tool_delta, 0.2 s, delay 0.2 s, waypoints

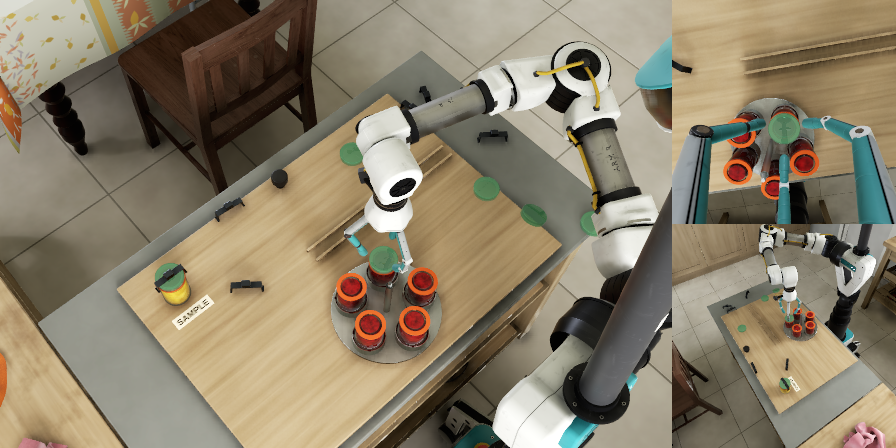R 90 1323 666, 0 100 0, 100 0 4, 64, tips 0 -38 199, 33 19 199, -34 20 199. Base. Camera 1461, 0 88 48, 100 0 0

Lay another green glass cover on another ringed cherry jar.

R500500452500500500507t500496501i503502500m498501500
